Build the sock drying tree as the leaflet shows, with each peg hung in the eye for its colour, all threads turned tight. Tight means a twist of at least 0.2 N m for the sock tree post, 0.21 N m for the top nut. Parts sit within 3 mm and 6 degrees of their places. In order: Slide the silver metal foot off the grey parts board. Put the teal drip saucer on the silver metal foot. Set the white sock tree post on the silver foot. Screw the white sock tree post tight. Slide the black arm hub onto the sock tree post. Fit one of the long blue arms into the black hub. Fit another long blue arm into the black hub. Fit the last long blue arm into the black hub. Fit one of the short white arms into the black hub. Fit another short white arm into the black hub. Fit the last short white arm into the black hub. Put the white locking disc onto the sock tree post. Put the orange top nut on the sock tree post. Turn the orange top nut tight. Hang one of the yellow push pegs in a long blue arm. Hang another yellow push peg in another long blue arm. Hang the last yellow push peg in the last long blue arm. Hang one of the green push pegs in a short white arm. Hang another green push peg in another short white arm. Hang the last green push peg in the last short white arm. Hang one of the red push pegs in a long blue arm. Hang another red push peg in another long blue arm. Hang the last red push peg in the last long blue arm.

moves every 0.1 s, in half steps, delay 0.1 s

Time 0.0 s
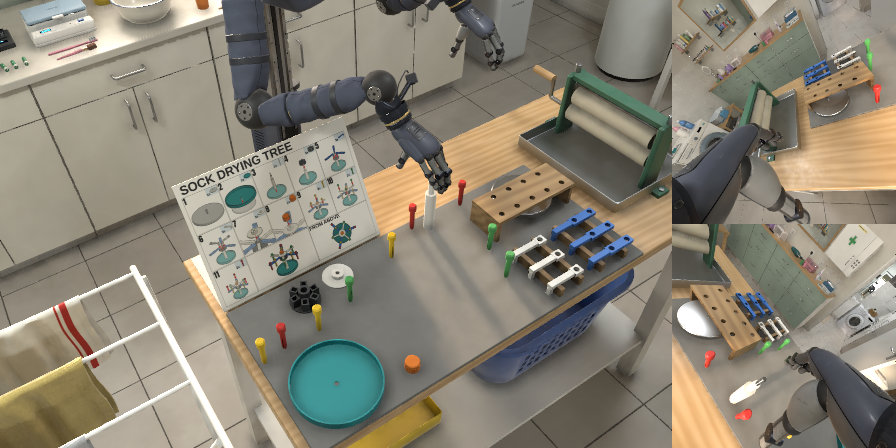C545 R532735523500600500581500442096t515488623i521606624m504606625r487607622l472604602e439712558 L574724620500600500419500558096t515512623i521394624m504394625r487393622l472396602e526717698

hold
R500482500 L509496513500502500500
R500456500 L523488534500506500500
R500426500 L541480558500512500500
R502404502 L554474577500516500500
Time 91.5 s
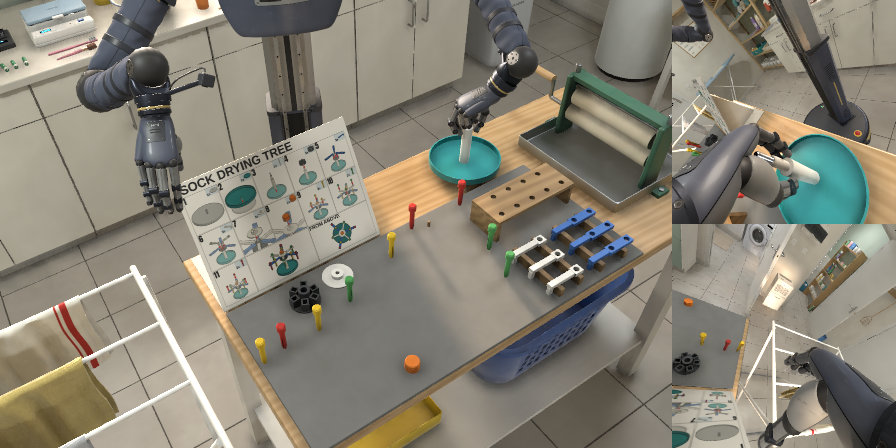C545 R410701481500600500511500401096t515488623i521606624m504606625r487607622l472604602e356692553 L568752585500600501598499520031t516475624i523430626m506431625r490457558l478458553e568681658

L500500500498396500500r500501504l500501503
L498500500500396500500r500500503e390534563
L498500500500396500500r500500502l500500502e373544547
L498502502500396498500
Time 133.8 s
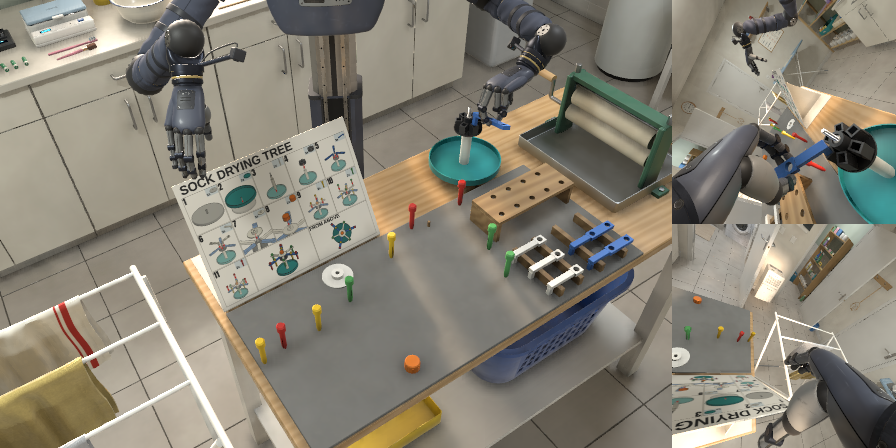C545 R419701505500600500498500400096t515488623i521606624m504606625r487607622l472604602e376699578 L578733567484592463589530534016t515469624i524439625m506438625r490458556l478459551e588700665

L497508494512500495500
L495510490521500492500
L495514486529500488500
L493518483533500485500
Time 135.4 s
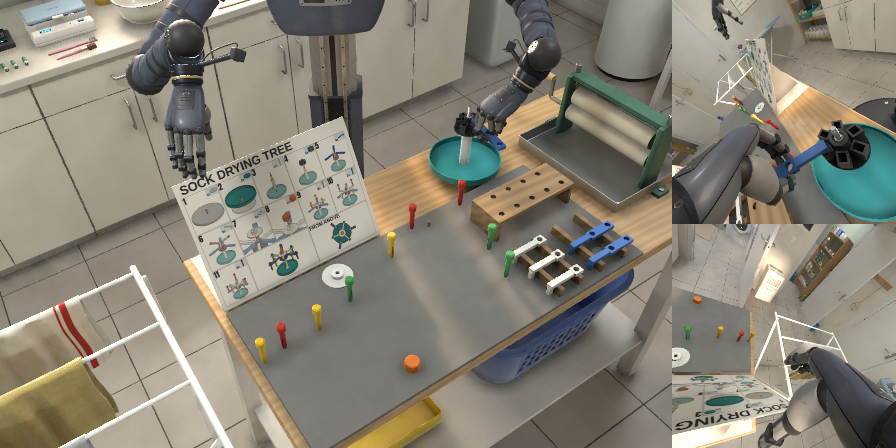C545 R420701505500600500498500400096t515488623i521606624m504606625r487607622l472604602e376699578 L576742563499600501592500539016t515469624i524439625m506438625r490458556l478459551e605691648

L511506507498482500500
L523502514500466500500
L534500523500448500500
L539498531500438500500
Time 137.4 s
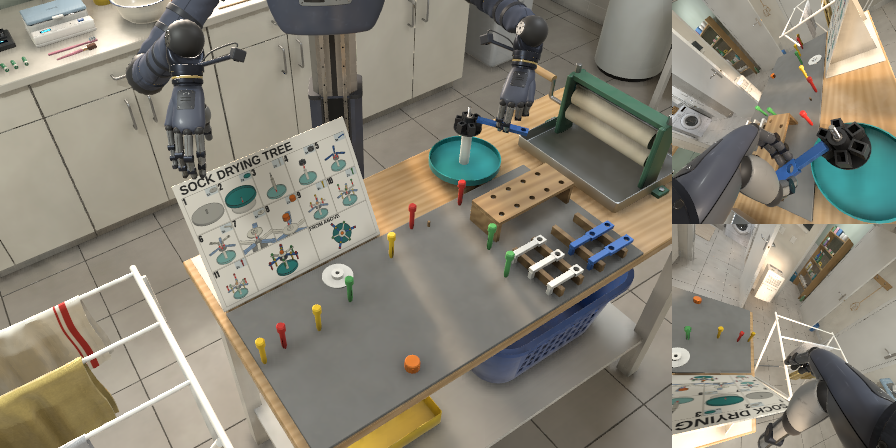C545 R420701505500600500498500400096t515488623i521606624m504606625r487607622l472604602e376698579 L589742576499600500537501593026t515474624i524434625m506434625r490458556l478459551e581699673

L505460490500496500500r500501507l501502506
L521466466500488500500l500501504
L539480441500478500500r500500504l500500503
L553494420500470500500l500500502
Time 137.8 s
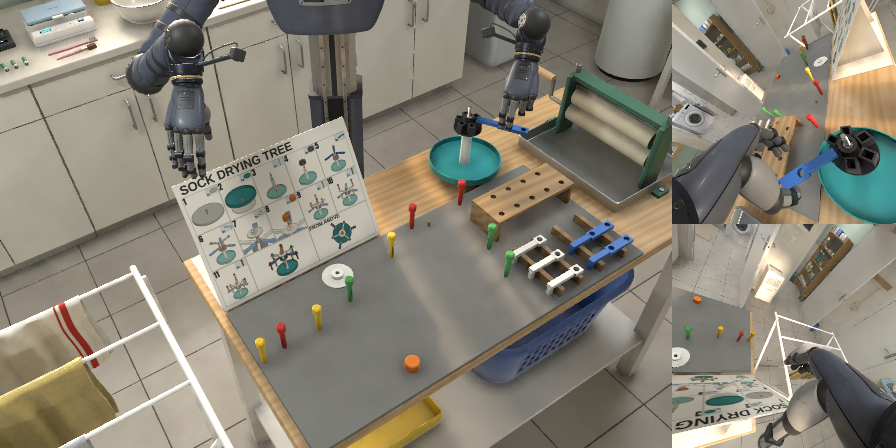C545 R419701505500600500498500400096t515488623i521606624m504606625r487607622l472604602e376698579 L591736571499600500530501595053t515487624i524419625m506419625r490460563l479460557e586699668

L562502407500464500500r500500502
L563510403500462500500l500500502
L563516403500462498500l500500501
L560524405500462498500l500500501
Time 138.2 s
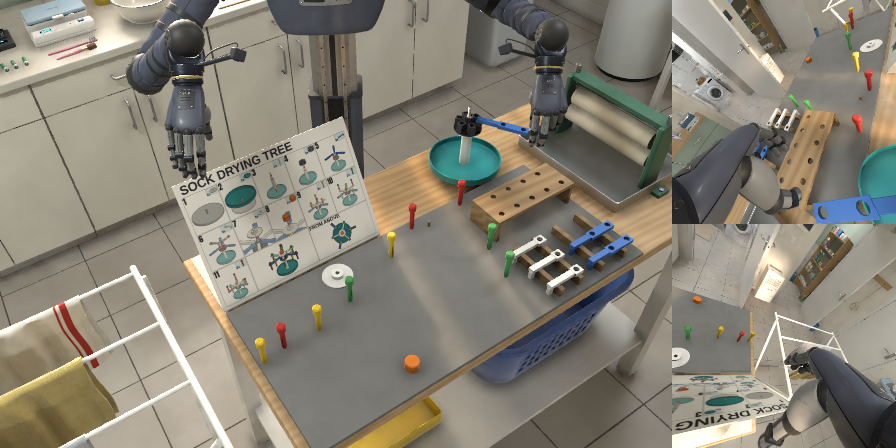C545 R420701505500600500498500400096t515488623i521606624m504606625r487607622l472604602e376698579 L604737551499600500505500600054t515487624i524419625m506419625r490460565l478460559e595703650

L560534409498462498500
L558546413498464498500
L556556414498464498500
L553562416498464498500
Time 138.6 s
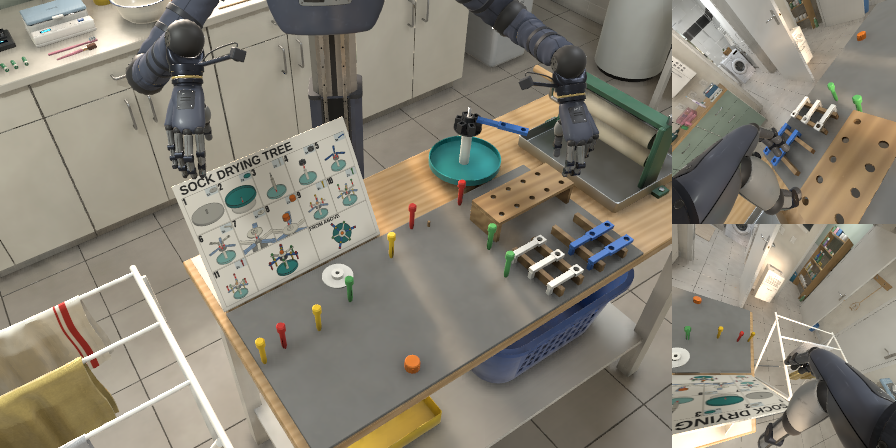C545 R420701505500600500498500400096t515488623i521606624m504606625r487607622l472604602e376698579 L617745532499600500478499597054t515487624i524419625m506419625r490460566l478461559e598707631

L551564418498464498500
L549564420500466498500
L542564427500470498500
L528560452498480498500
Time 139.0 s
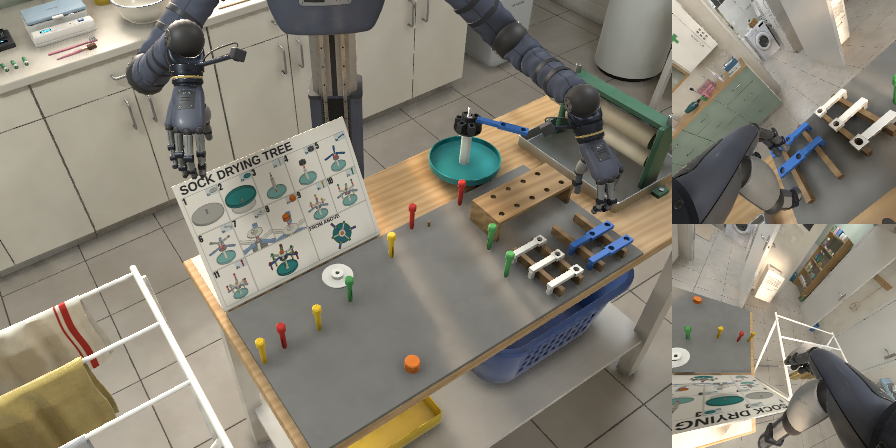C545 R420701505500600500498500400096t515488623i521606624m504606625r487607622l472604602e376698579 L629758514499600501453499588054t515487624i524419625m506419625r490460566l478461559e593711610

L512554477498490498500
L503534492
hold
hold
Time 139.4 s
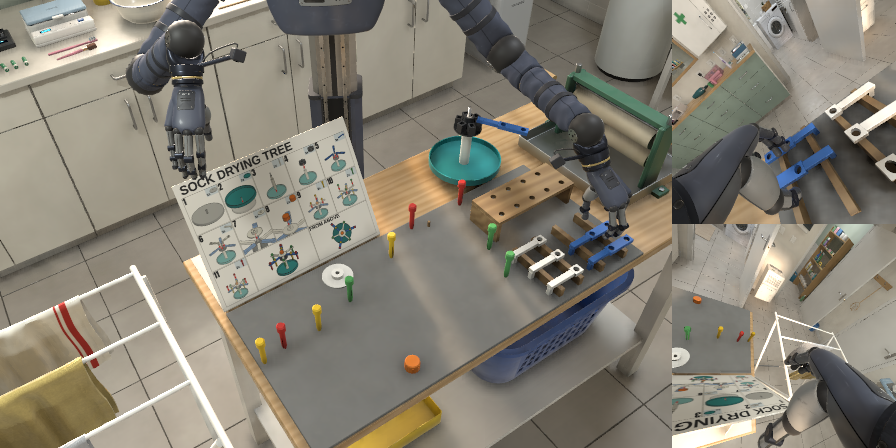C545 R420701505500600500498500400096t515488623i521606624m504606625r487607622l472604602e376698579 L632767509500600500447500585054t515487624i524419625m506419625r490460566l478461559e590712605

L498500502500500500500
L498502500t500495500i500504500m500504500
L500514500t500488500i500512500m500512500
L500528500t500488500i500512500
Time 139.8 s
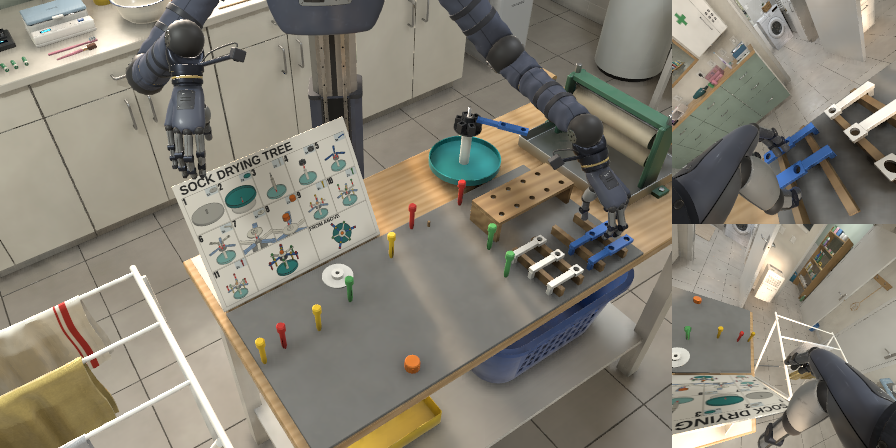C545 R419701505500600500498500400096t515488623i521606624m504606625r487607622l472604602e376698579 L631768509500600500447500585049t515485624i524421625m506421625r490460566l478461559e590712604

L498530502t500490500i500512500m500512500
L498526500t500491500i500511500m500511500
Lt500491500i500505500m500504500
L500504500t500498500i500505500m500505500
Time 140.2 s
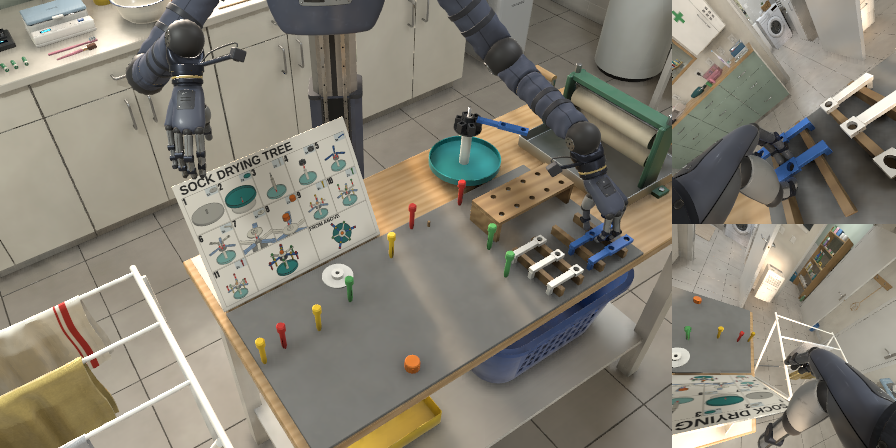C545 R419701505500600500498500400096t515488623i521606624m504606625r487607622l472604602e376698579 L631774509500600500447500585021t515472624i524437625m506436625r490460566l478461559e588713603

L500500502t500499499i499502499m500501499
Lt501492497i499507498m500506498r500500498l501500499
Lt502482494i498509497m499508496r500500497l501500497
Lt502480494i498509497m499509497
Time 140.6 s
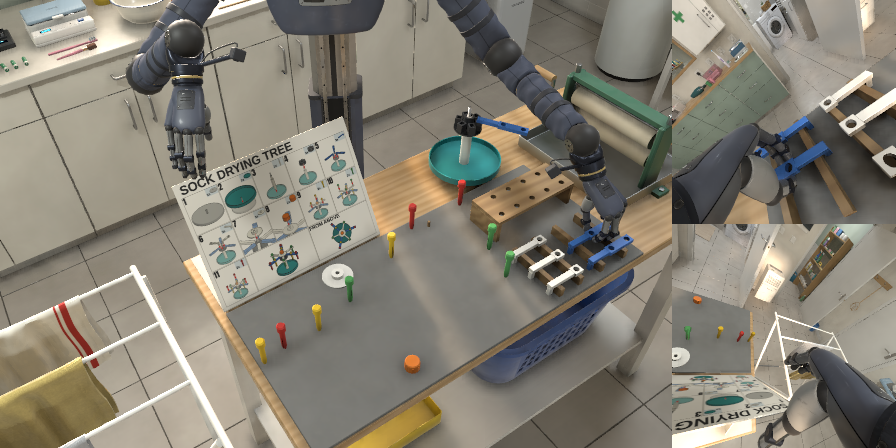C545 R419701505500600500498500400096t515488623i521606624m504606625r487607622l472604602e376698579 L631774510500600500447500585018t515471624i524439625m507438625r490459565l479461559e588713603

L500486500i498510497r500500497
L500462500m500509497r500500497l500500498
L486446505498514498500l500500498
L457446510498538496500r500500497l500499498
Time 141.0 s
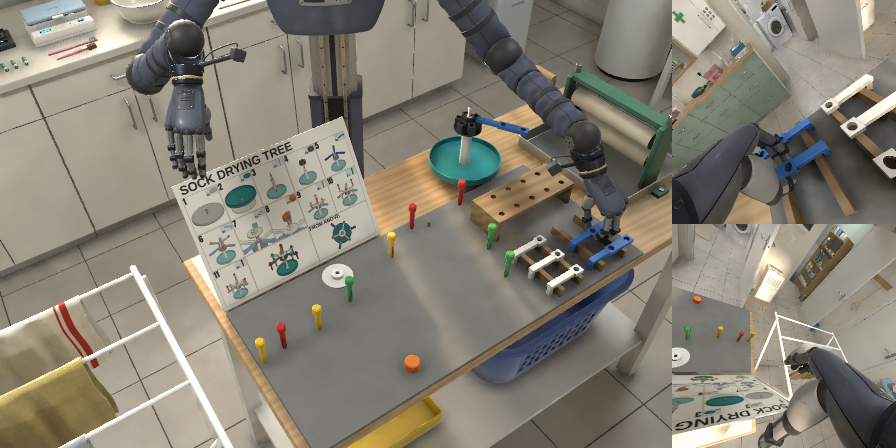C545 R420701505500600500498500400096t515488623i521606624m504606625r487607622l472604602e376698579 L631769509500600500448500585016t515470624i523439625m506439625r491460561l479460556e590712606

L434448518499556494500t502481494l501499498
L422448521497568494500r499499497l500499498
L416448523495576494500
L414448523492578495500l500500498e534468543
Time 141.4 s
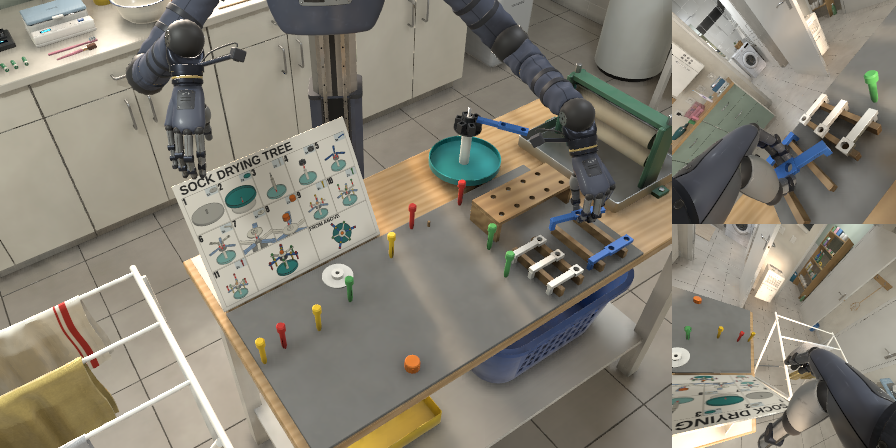C545 R419701505500600500498500400096t515488623i521606624m504606625r487607622l472604602e376698579 L617757513505600496488504599016t515470624i523439625m507439625r490459558l479459553e598707618

L414448523492578495500
L414448523492576497500m499509496r500499499l500499498
L417450527490576499500
L421454533490578499500
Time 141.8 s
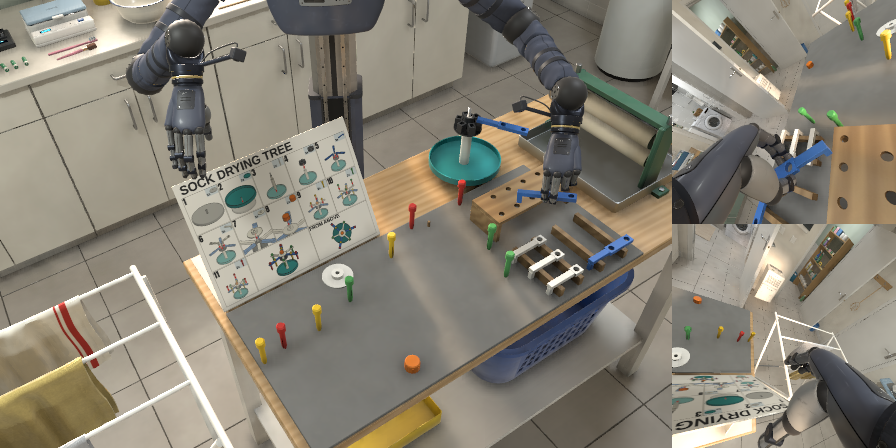C545 R419701505500600500498500400096t515488623i521606624m504606625r487607622l472604602e376698578 L599746518505599488543509590016t515470624i523439625m506439625r490458557l478459551e603700624

L426456540490578501500r500499499
L430460544490576503500
L433466550490576503500
L437470557492576505500
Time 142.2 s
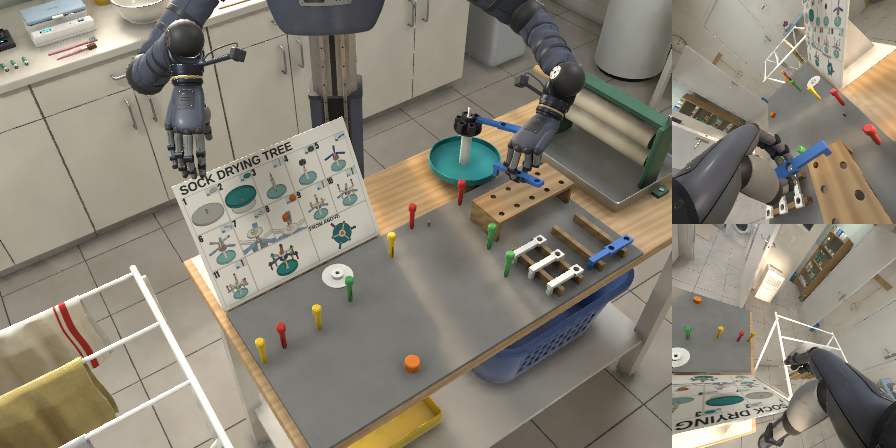C545 R420701505500600500498500400096t515488623i521606624m504606625r487607622l472604602e376699578 L583737527496598479584515552016t515470624i523439625m506439625r490457556l478458551e606697625

L442472563491578507500
L446474568491578507500
L449480574493576507500
L451484578495576510500
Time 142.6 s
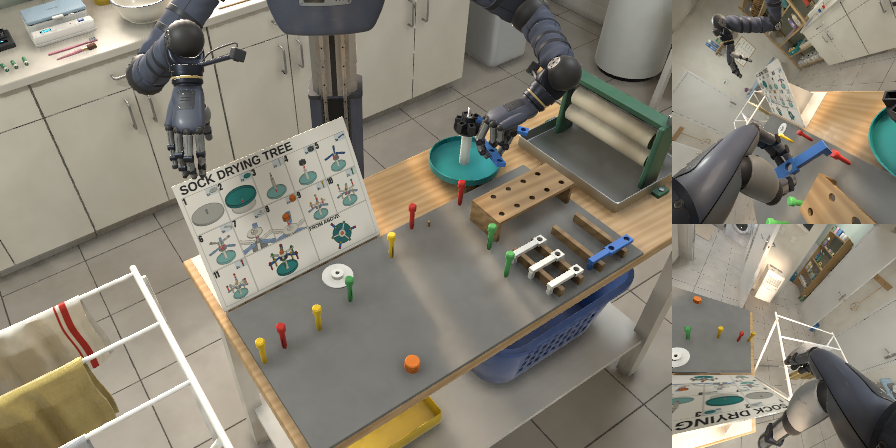C545 R420701505500600500498500400096t515488623i521606624m504606625r487607622l472604602e376699578 L570732541480596479598520497016t515470624i523439625m506439625r490457556l478458550e607695624

L455486580495576512500
L455486582497578512500
L455486578499574512500e518470479
L458488573499570510500e530446474
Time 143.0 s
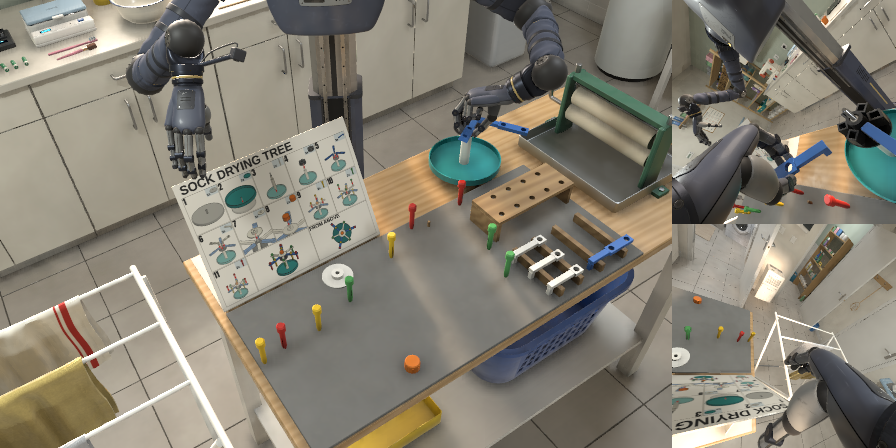C545 R420701505500600500498500400096t515488623i521606624m504606625r487607622l472604602e376698578 L559729559465593492580525445016t515470624i523439625m506439625r490457556l478458550e609692621

L469496558499554508500e526448474
L481512535501532506500e512476481
L491516515502516504500
L497510506
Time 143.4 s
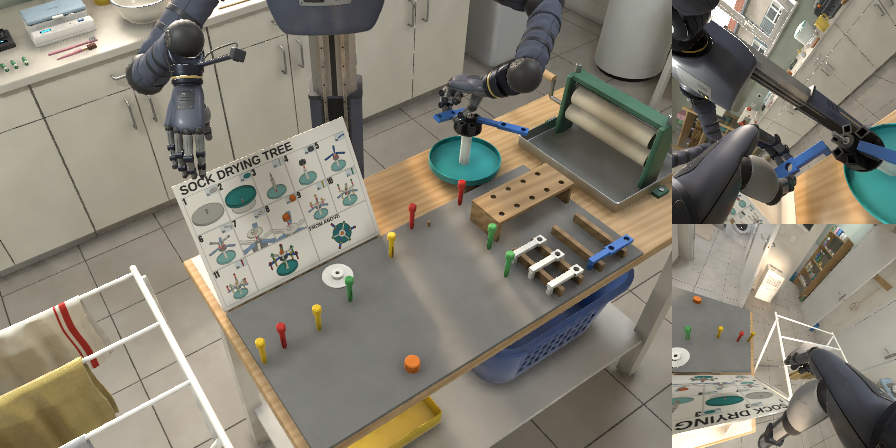C545 R419701505500600500498500400096t515488623i521606624m504606625r487607622l472604602e376699578 L553729570460591504556528422016t515470624i523439625m506439625r490457556l478458550e612686617

hold
hold
hold
L502504500504498498500
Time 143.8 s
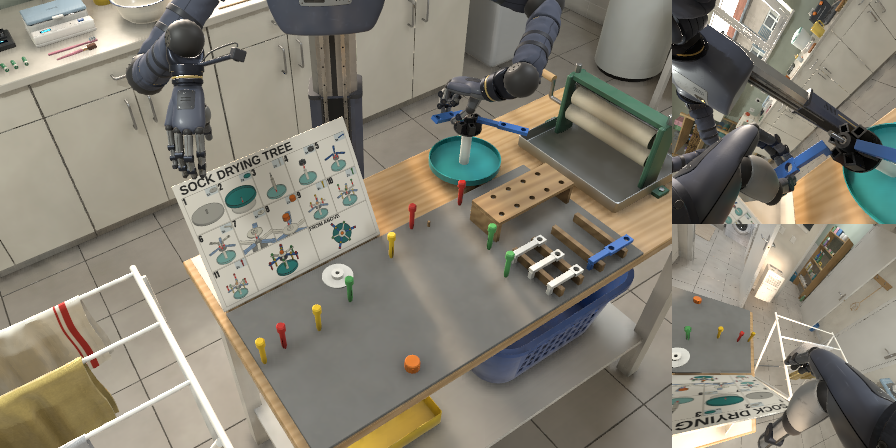C545 R419701505500600500498500400096t515488623i521606624m504606625r487607622l472604602e376698578 L553730570459591505555529421016t515470624i523439625m506439625r490457556l478458550e612686617

L504508500506498499500
L504510500
L502510500
L500508502
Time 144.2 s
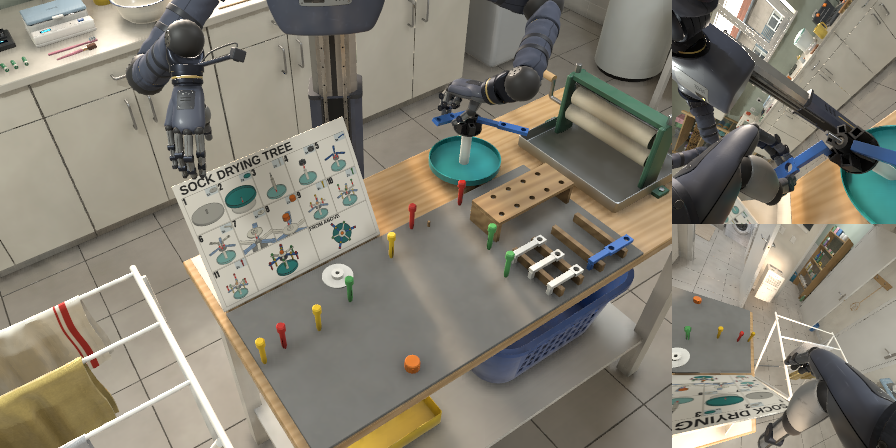C545 R420701505500600500498500400096t515488623i521606624m504606625r487607622l472604602e376699578 L554732570460591507555531423016t515470624i523439625m506439625r490457556l478458550e612687617

L500506502t501481494
L502504500
hold
L504500500
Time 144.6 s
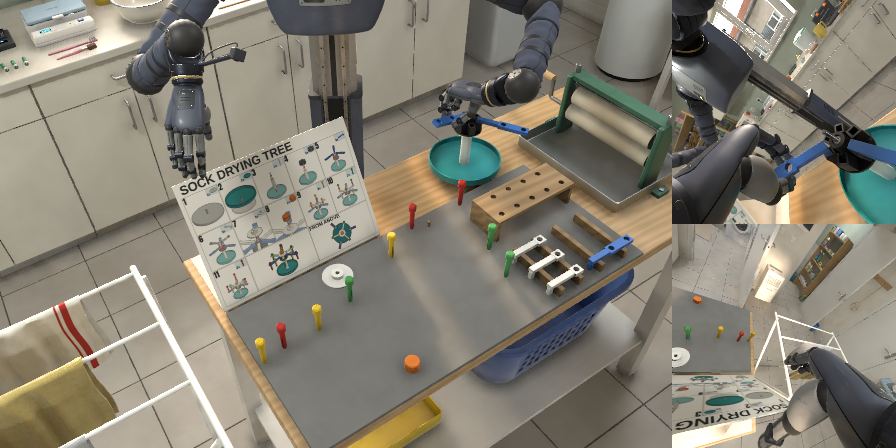C545 R419701505500600500498500400096t515488623i521606624m504606625r487607622l472604602e376699578 L554733570460591507556530423016t514470624i523439625m506439625r490457556l478458550e611688617

L504500500
L500502500499500494500
L492506501497500486500
L488510501496500476500
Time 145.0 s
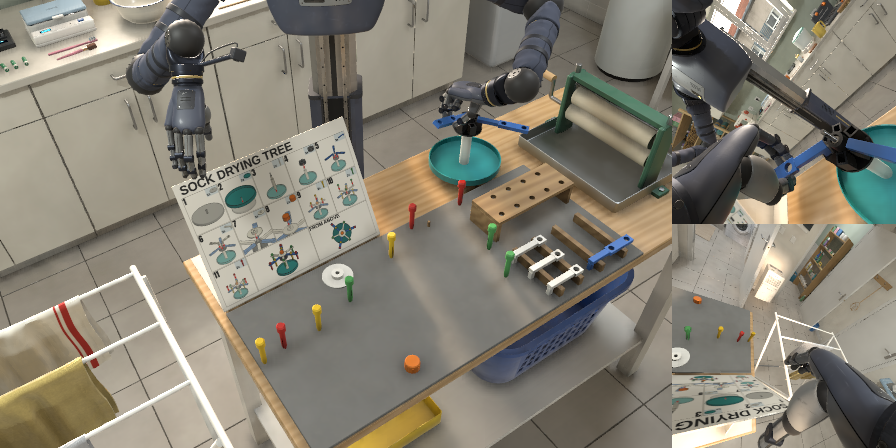C545 R420701505500600500498500400096t515488623i521606624m504606625r487607622l472604602e376699578 L554734570464593506557527422016t514470624i523439625m506439625r490457556l478458550e612687617

L484514503497500470500
L482518502497500464500
L484520503495500463500
L486518501495500469500
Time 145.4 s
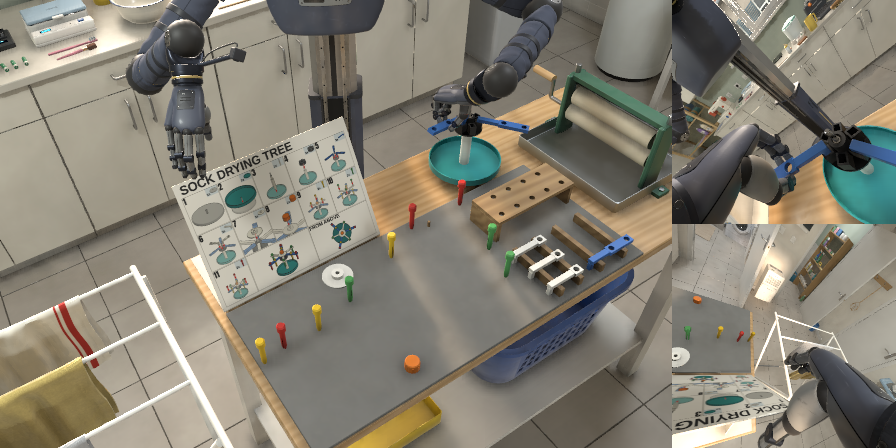C545 R419701505500600500498500400096t515488623i521606624m504606625r487607622l472604602e376699578 L551738571489599503562510422016t514470624i523439625m506439625r490457556l478458550e610690613

L490516501498500476500
L494508501499500486500
L498502500
L500500500
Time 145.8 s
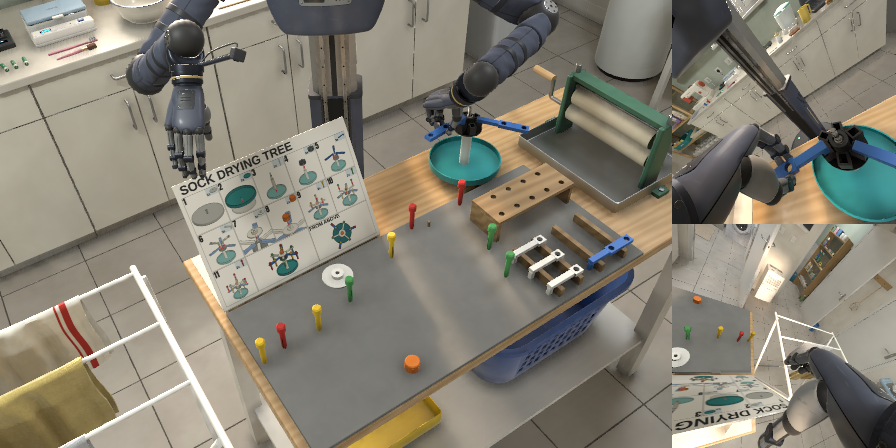C545 R419701505500600500498500400096t515488623i521606624m504606625r487607622l472604602e376698578 L550740571501600502562501422016t514470624i523439625m506439625r490457556l478458550e608692610

hold
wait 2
L500504500
L500510502
L500512502
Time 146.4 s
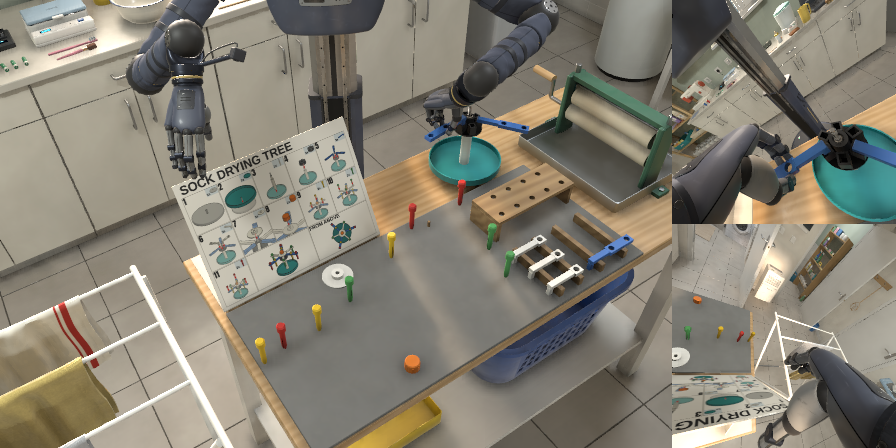C545 R419701505500600500498500400096t515488623i521606624m504606625r487607622l472604602e376699578 L550740571500600502562501422016t514470624i523439625m506439625r490457556l478458550e608692611

L502510500500498500500
L509506493500486500500
L517502483498470500500
L526500476498454500500
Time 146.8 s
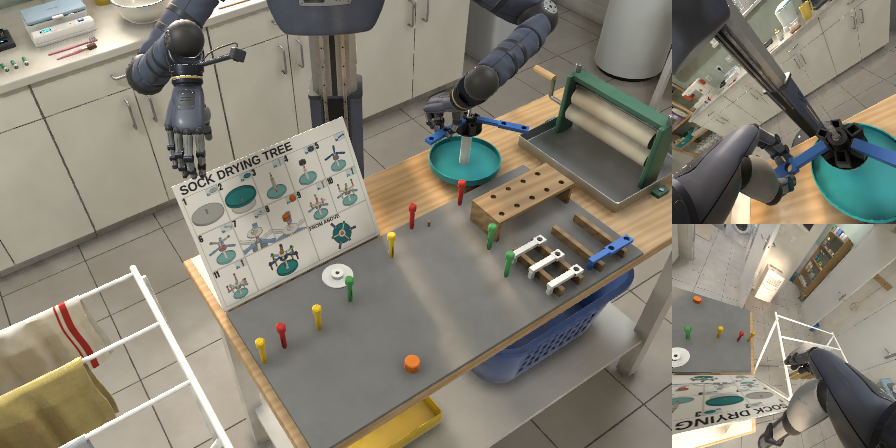C545 R419701505500600500498500400096t515488623i521606624m504606625r487607622l472604602e376699578 L551742570500600502568501426016t514470624i523439625m506439625r490457556l478458550e609691613

L534500475500444500500
L542500476500440502500
L546500480500438502500
L547500486500436500500
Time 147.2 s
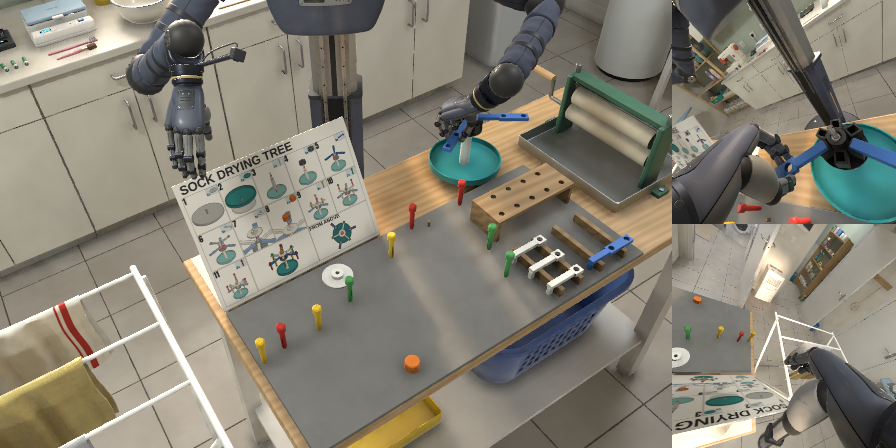C545 R419701505500600500498500400096t515488623i521606624m504606625r487607622l472604602e376699578 L559742564499600502592502460016t514470624i523439625m506439625r490457556l478458550e615681621

L547498492500436500500e515450556
L546500498498436500500e500480570
L548500504500436500500e485512587
L549500510500438498500
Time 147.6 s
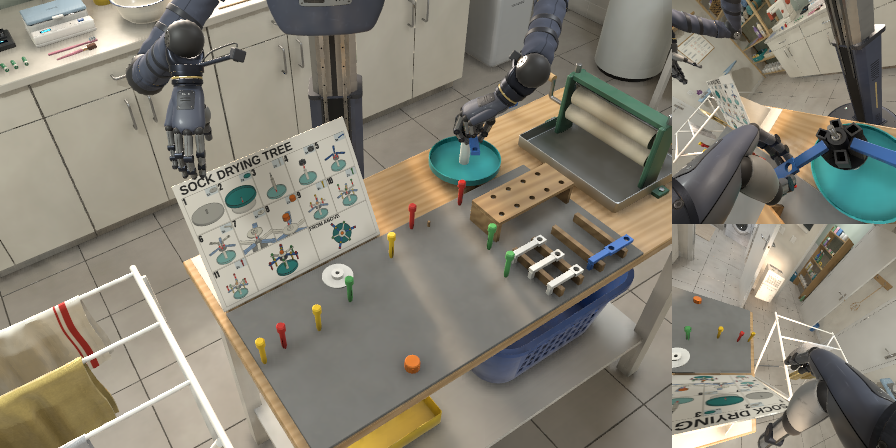C545 R419701505500600500498500400096t515488623i521606624m504606625r487607622l472604602e376698578 L569742563498600501600502507016t514470624i523439625m506439625r490457556l478458550e615676636

L549500514500438498500
L544500520500436498500e450542594
L542500526500436498500e436552593
L537500531500436498500e422560588
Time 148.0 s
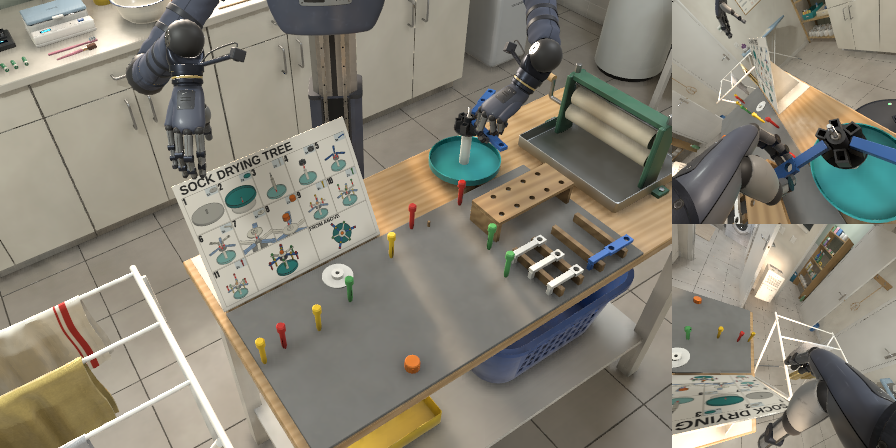C545 R420701505500600500498500400096t515488623i521606624m504606625r487607622l472604602e376698579 L580742566498600500585502553016t514470624i523439625m506439625r490457556l478458550e605685656

L535500535500438500500e411562579
L529500537500440500500e410554569
L523500536500444500500e419534559
L515500531502454498500e430528542
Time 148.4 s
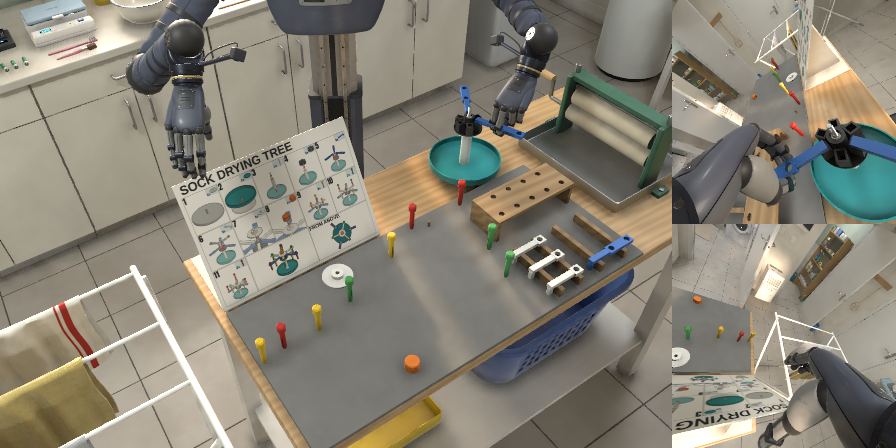C545 R419701505500600500498500400096t515488623i521606624m504606625r487607622l472604602e376699578 L587742573498600499553502585016t514470624i523439625m506439625r490457556l478458550e586696671

L510500523502466498500e438530525
L505500512500482500500e461522511
hold
hold
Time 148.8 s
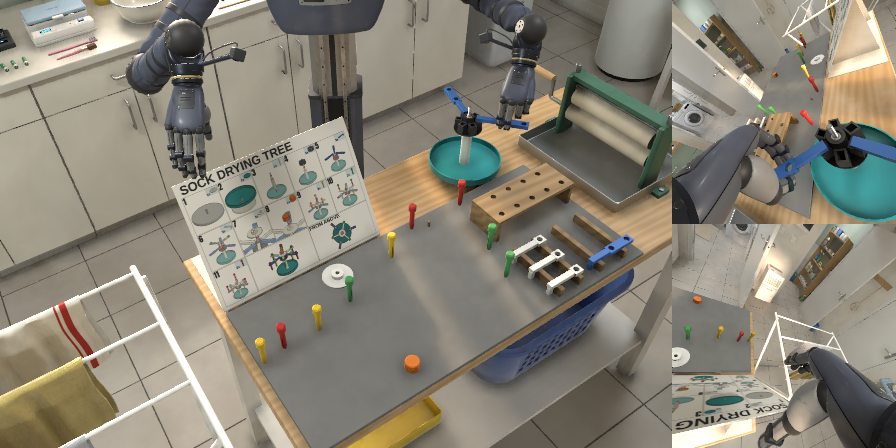C545 R419701505500600500498500400096t515488623i521606624m504606625r487607622l472604602e376698579 L589742577498600499533502594016t514470624i523439625m506439625r490457556l478458550e577700675

hold
hold
hold
hold
hold
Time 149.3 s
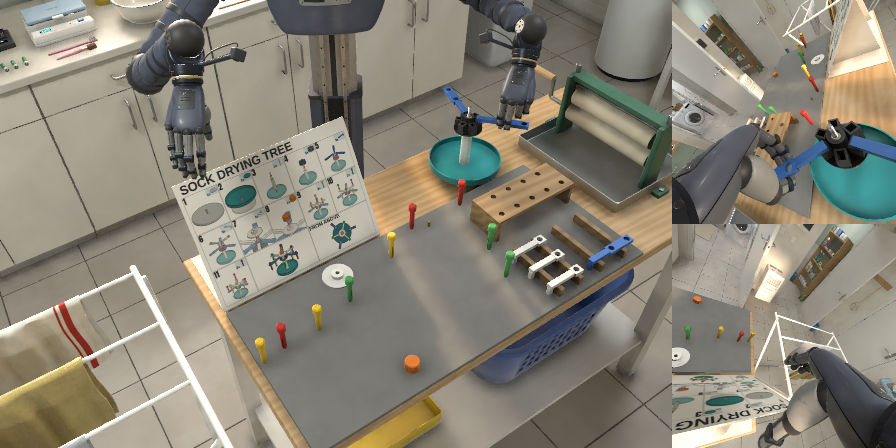C545 R419701505500600500498500400096t515488623i521606624m504606625r487607622l472604602e376698579 L589742577498600499534502594016t514470624i523439625m506439625r490457556l478458550e578700675

Lt500489497i500506498m500505498
L500498500t500498500i500501500m500501500
Lt500501500i500499500m500499500
Lt500502500i499497500m500497500
Lt500503500i500496500m500496500
L498496500t500506500i500492500m500493500r500501502l500501501
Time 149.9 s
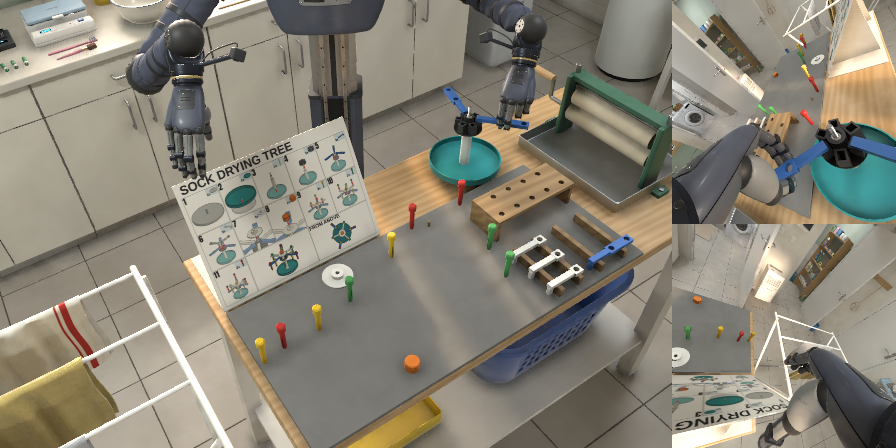C545 R419701505500600500498500400096t515488623i521606624m504606625r487607622l472604602e376698579 L589742577498600499534502594021t514472624i523437625m506437625r490457556l478458550e578700675

L500472498500498500500t500514500i500485500m500485500r500503503l501503503
L505450492500496500500t501513500i500485500m500485500r500502506l500501504
L516450475500492498500r500501504l500501503
L528468452498484498500r500500503l501500506
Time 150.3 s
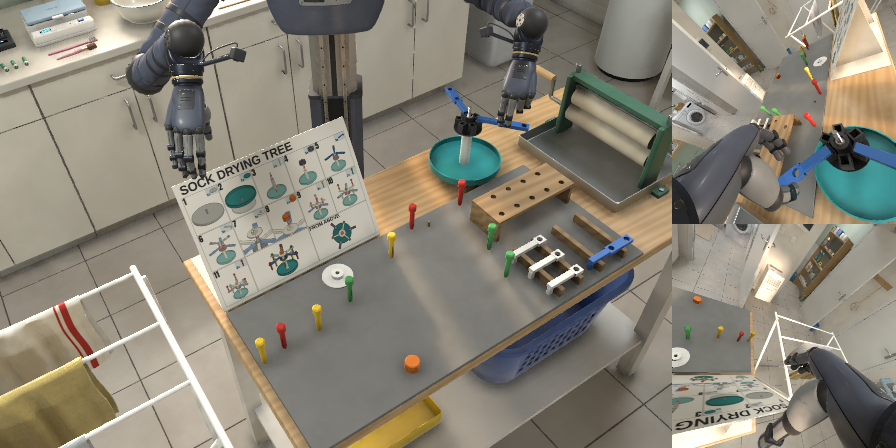C545 R419701505500600500498500400096t515488623i521606624m504606625r487607622l472604602e376698579 L590735576499600499532501595049t515485624i523421626m506421625r490460560l478460554e581699673

L544500430498476496500t500502500r500500502l501501504
L554528414501472494500r500500502l501500504
L558540407501470494500r500500502l500500502
L558542405499470494500r500500502
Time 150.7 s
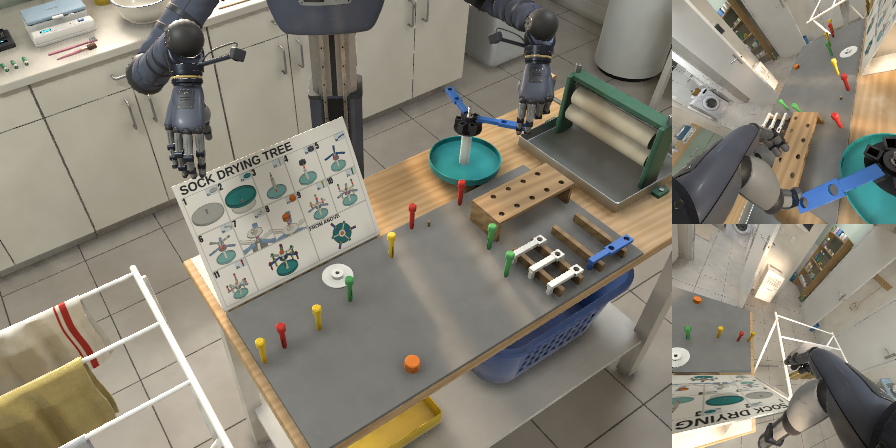C545 R419701505500600500498500400096t515488623i521606624m504606625r487607622l472604602e376698579 L599736560502600499515501599054t515488624i523419625m506419625r490460563l479461559e590703658

L558544405499470494500r500500502
L558544405499470492500r500500502
L558544405501468492500e506530404
L558544405501468492500e499530400
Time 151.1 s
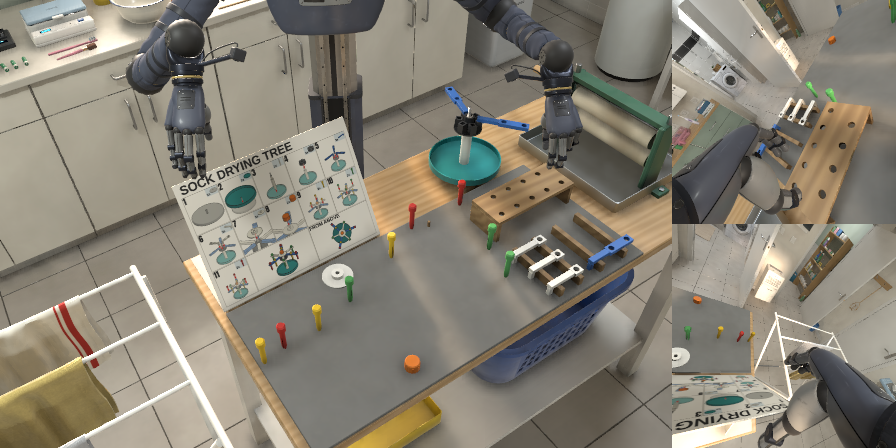C545 R419701505500600500498500400096t515488623i521606624m504606625r487607622l472604602e376698579 L612746540506600500492500600054t515488624i523419625m506419625r490460566l479461560e594709639

L558544405501470492500
L558544405501470492500
L556544404501470494500
L556544404501470494500
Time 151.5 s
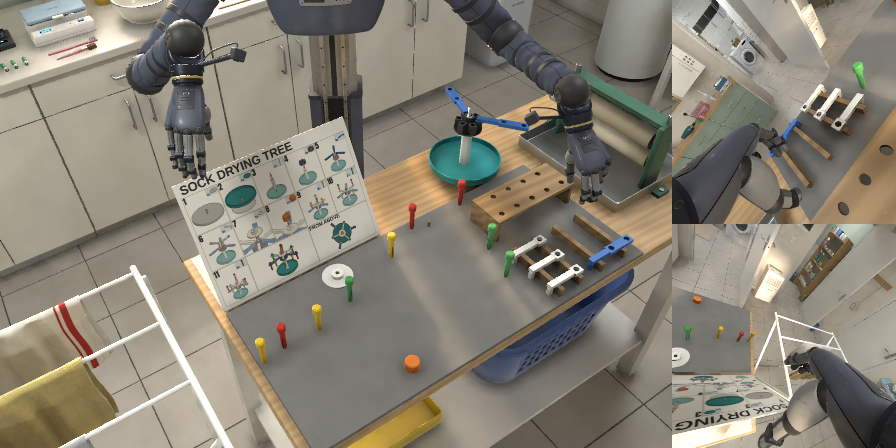C545 R420701505500600500498500400096t515488623i521606624m504606625r487607622l472604602e376698578 L625755520510599504470499595054t515488624i523419625m506419625r490460566l479461560e592712615

L556542406501470492500
L550542412501472492500
L534538435501480494500
L519532462500488496500
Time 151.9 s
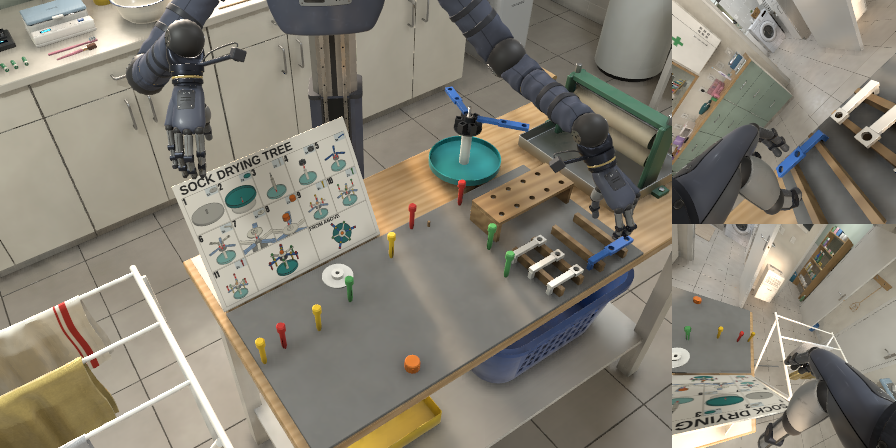C545 R420701505500600500498500400096t515488623i521606624m504606625r487607622l472604602e376698578 L637764501512599507450500587054t515488624i523419625m506419625r490460566l479461560e587708590

L507518485
L500506496
hold
L498502500500500500500
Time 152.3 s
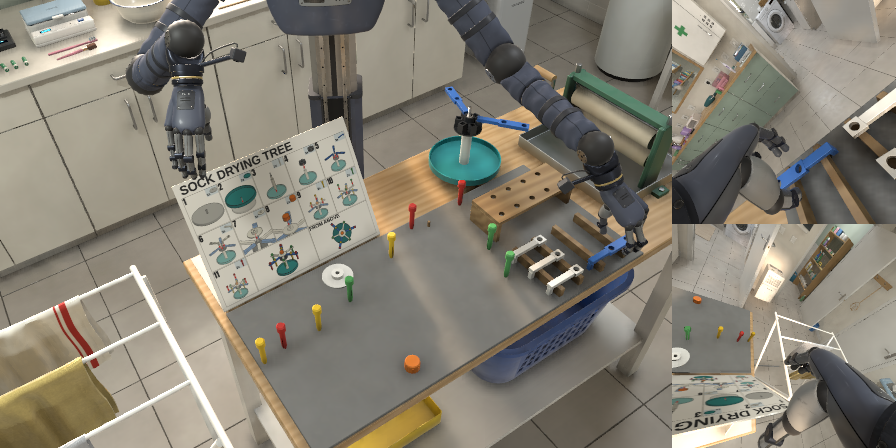C545 R419701505500600500498500400096t515488623i521606624m504606625r487607622l472604602e376698578 L638767498513599508447500585054t515488624i523419625m506419625r490460566l479461560e586707586

hold
L500504500t500495500i500504500m500504500
L500514500t500488500i500512500m500512500
L500526500t500488500i500512500m500512500
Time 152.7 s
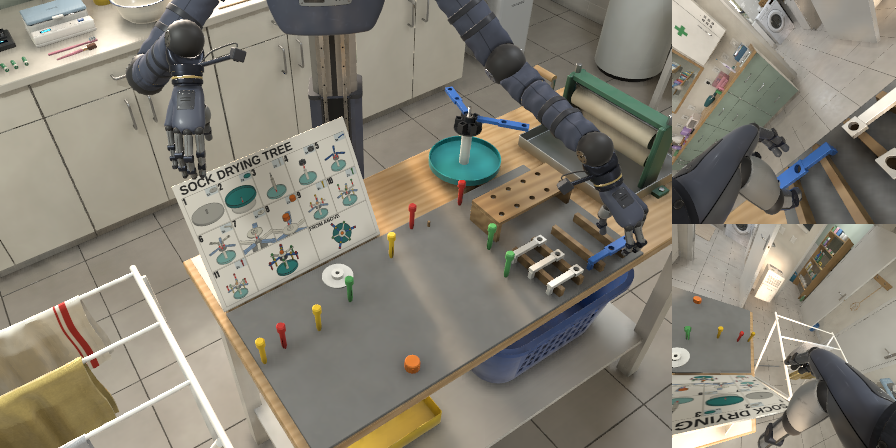C545 R419701505500600500498500400096t515488623i521606624m504606625r487607622l472604602e376698578 L638768498513599508447500585050t515486624i523421626m506421625r490460566l479461560e586707586

L498530500502500500500t500489500i500513500m500512500
L500526500t500490500i500511500m500511500
L500514500t500491500i500506500m500505500
Lt500497500i500505500m500505500
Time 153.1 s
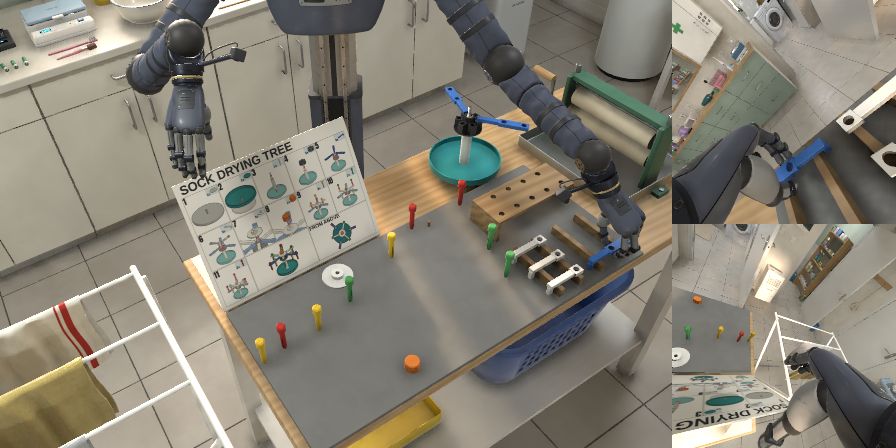C545 R419701505500600500498500400096t515488623i521606624m504606625r487607622l472604602e376698578 L638774498513599509447499585020t515472624i524437626m506437625r490460566l479461560e584707583

L498500502t500498499i500503499m500502499
Lt501490497i499507498m500506498r500499498l500500498
L500496500t502481494i498510497m500508496r500500497l501500497
L498474500498500500500t502479493i498510496m500509496
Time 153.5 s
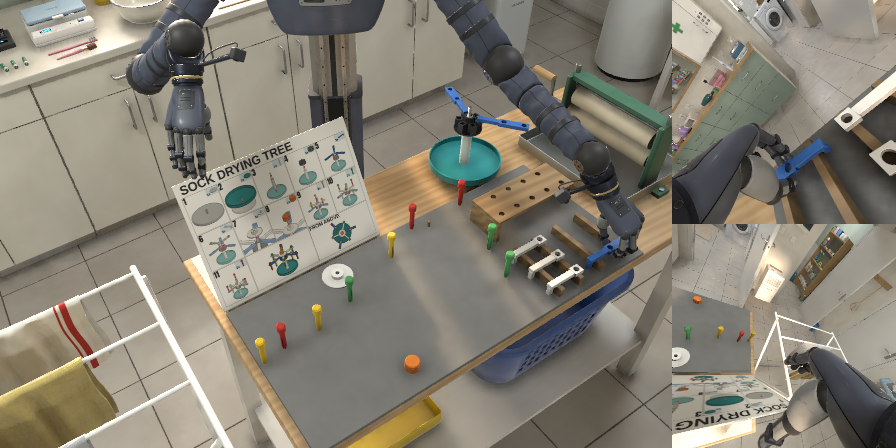C545 R419701505500600500498500400096t515488623i521606624m504606625r487607622l472604602e376698578 L638774498513599509447499585017t515471624i524439625m506438625r490460565l479461559e584707583

L492450503498506498500t502479493i498511496m499510496r500500497l501499497
L466442517498528496500i499512496r500500497
L435442529497552494500l500500498
L413444535495570492500r500500497l500500498
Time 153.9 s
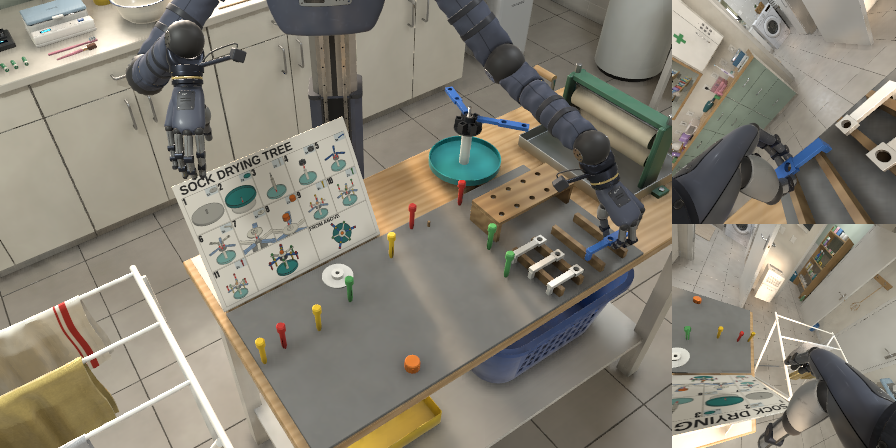C545 R419701505500600500498500400096t515488623i521606624m504606625r487607622l472604602e376698578 L633764499516598505459502591016t515470624i524439625m506439625r490460561l479460555e588711597

L402444538495578492500
L398444537495582494500t503479493i498511496r500499497l500499498
L398444537492582495500
L402446540490580497500
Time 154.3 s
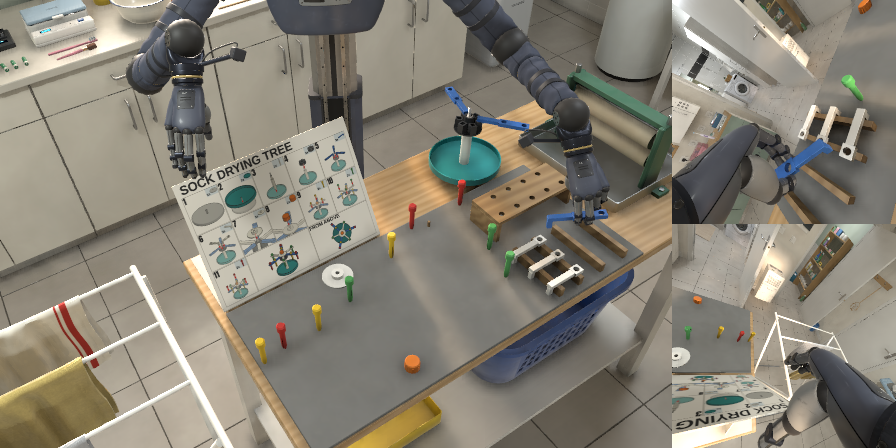C545 R419701505500600500498500400096t515488623i521606624m504606625r487607622l472604602e376698578 L613752507522597490515507599016t515470624i524440625m506439625r490459558l479460553e598707616

L406448544490580499500r499499498l500499498e536460549
L414450549490582499500e529464539
L417454555490582501500e521472532
L422460564490580503500r500498499e514480527
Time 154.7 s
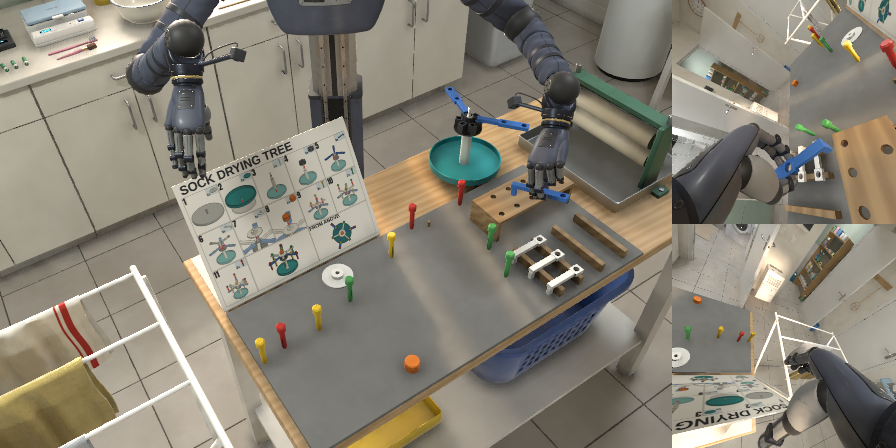C545 R419701505500600500498500400096t515488623i521606624m504606625r487607622l472604602e376698578 L593741516513595472568512572016t515470624i524440625m506439625r490458556l478458551e604699625

L428464570490580503500e508486523
L433468577490582505500e505490516
L439472581491582507500
L442478587491580509500
